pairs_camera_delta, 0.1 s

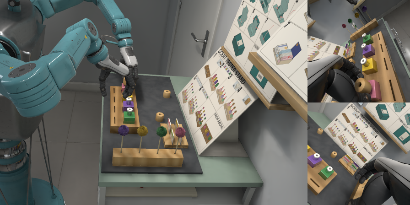R -125 -31 990, -13 85 51, 98 2 22, 50, tips 15 14 124, 24 79 125, 7 79 125. L -114 -99 1320, -13 84 52, -59 -49 64, 35, tips 15 -21 125, 24 -72 126, 6 -71 125. Base. Camera 715, 13 -85 -52

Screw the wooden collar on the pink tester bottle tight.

R: position x=+0 y=+0 z=+0 grip=+1 thumb thumb_x=+0 thumb_y=+0 thumb_z=+0 index index_x=+0 index_y=+0 index_z=+0 middle middle_x=+0 middle_y=+0 middle_z=+0 | L: position x=-1 y=+0 z=-1 rotation rx=+2.1 ry=-13.1 rz=-8.0 grip=+1 thumb thumb_x=+0 thumb_y=+0 thumb_z=+0 index index_x=+1 index_y=-1 index_z=+0 middle middle_x=+0 middle_y=+0 middle_z=+0
